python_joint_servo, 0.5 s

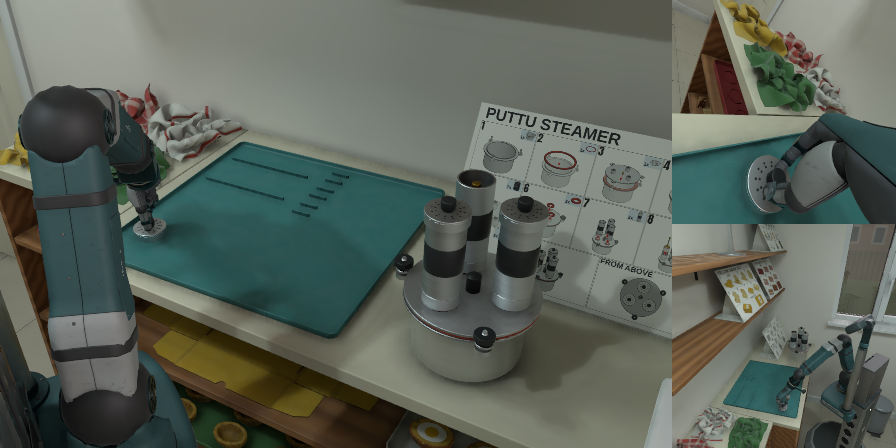R joints -71 12 115 16 0, 217 504 37, 0 0 -100, 32 95 0, 7, tips 15 29 124, 16 60 125, 6 44 72. Torso joints 474. Base. Camera 60 -690 781, 35 75 -56, 90 -43 -2
arm.servo_j([-1.240, 0.217, 2.008, 0.272, -0.002])
arm.gripper.move(0.007)
arm.move_thumb(0.015, 0.029, 0.124)
arm.move_index(0.016, 0.060, 0.125)
arm.move_middle(0.006, 0.044, 0.072)
torso.move(0.474)
base.move(0.000, 0.000, 0.000)

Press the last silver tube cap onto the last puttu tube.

arm.servo_j([-1.147, 0.077, 2.041, 0.378, -0.001])
arm.gripper.move(0.000)
arm.move_thumb(0.016, 0.043, 0.120)
arm.move_index(0.018, 0.047, 0.121)
arm.move_middle(0.006, 0.044, 0.066)
